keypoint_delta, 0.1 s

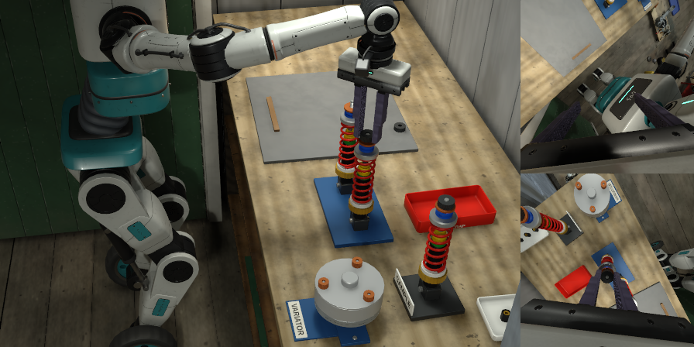R 208 863 1219, 0 100 0, -85 0 53, 28. L -125 657 1784, -22 91 -36, -36 -42 -83, 128. Base. Camera 1124, 0 62 78, 100 1 0

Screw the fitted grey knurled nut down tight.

R501500501469500508531500491 L501500500
